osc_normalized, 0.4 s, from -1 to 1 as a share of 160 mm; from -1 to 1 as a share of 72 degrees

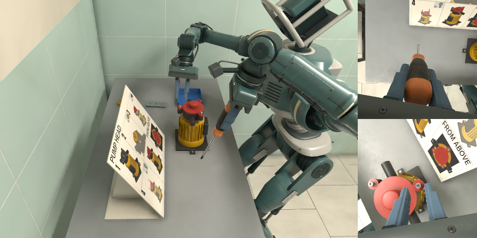R 427 -98 222, 17 38 -91, 90 -44 -2, 24. L 397 291 383, 26 -9 -96, -33 -94 0, 29. Base. Camera 644 824 808, -18 -78 -59, -98 20 3

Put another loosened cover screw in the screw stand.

[0.024, 0.041, -0.055, 0.000, 0.000, 0.000, 0.56, 0.000, 0.000, 0.000, 0.000, 0.000, 0.000, 1.00, 0.000, 0.000, 0.000]
